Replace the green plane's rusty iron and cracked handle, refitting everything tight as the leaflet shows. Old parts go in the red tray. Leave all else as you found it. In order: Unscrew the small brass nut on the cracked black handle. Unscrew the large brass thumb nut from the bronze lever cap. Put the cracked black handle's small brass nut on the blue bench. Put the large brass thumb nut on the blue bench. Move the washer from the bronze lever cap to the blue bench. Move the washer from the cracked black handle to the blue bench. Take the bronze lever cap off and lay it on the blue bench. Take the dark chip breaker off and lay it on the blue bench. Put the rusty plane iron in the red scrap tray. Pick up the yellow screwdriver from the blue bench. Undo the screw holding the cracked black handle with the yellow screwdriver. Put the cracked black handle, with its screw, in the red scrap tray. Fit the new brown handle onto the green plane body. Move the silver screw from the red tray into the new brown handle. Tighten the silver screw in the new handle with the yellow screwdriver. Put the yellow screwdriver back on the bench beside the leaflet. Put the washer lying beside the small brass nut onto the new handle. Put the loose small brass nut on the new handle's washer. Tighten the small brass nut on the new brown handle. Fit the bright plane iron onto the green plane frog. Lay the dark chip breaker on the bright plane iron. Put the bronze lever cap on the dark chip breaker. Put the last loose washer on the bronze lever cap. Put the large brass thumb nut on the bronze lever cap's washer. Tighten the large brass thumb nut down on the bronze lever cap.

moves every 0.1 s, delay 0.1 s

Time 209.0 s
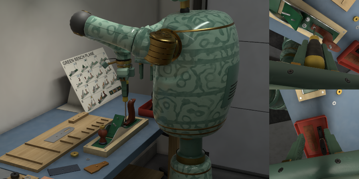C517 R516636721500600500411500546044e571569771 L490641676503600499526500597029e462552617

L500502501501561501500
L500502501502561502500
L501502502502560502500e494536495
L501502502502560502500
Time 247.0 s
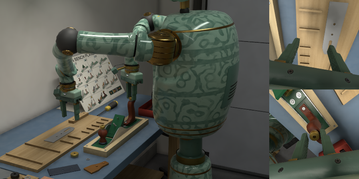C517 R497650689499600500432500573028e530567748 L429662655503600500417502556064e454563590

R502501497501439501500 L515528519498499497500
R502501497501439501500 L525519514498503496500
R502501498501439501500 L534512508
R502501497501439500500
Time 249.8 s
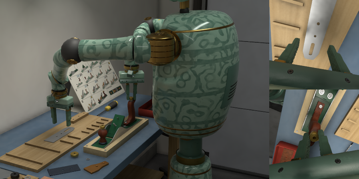C517 R497651688499600500400499495020e531573750 L419671662501600500410501544064e455574603

R503501499500562499500
R503501499500562499500
R503501499500562499500
R504501498500563499500
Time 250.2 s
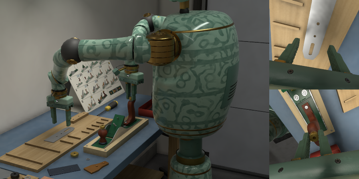C517 R497651689499600500432499573020e530568748 L419671662501600500410501544064e455574603

R504501498500563499500
R504501498500564499500e498502498
R504501497499563499500
R505501497499559499500
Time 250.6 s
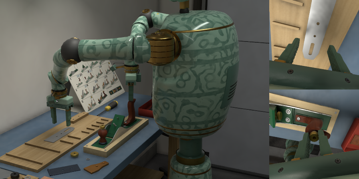C517 R497651689499600501513499599020e528563746 L419671662501600500410501544064e455574603

R505501497499540500500
hold
hold
hold
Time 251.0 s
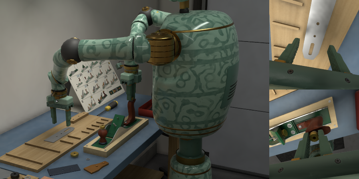C517 R497651689499600501554500584020e528560745 L419671662501600500410501544064e455574603

hold
hold
L549505503
hold
L550505503
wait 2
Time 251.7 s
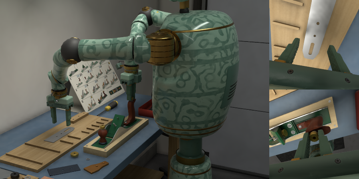C517 R497651689499600501554500584020e528560745 L419671662501600500410501544064e455573603

R504501496500524499500 L549513504
R504501496500540499510 L550522504
R504501496500512500508 L552529505498511493500
R503501497500469501500 L552531505499512493500
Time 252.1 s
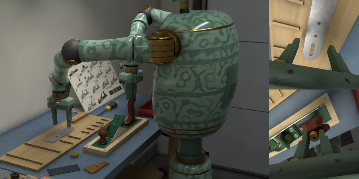C517 R497651689500600501575500566030e527558744 L420674663501600499410501544064e455576604

R502502498500445500500 L553527506
R502502498501440500500 L552519506
R502501498501440500500 L552511506499511493500
R502501497501439501500
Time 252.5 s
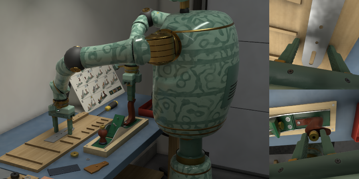C517 R497651689500600500523500597028e528562746 L420682663501600499410501544063e457582606

R501501497501439501500
R501501498502439501500
R501501498502440500500
R502501498502439500500
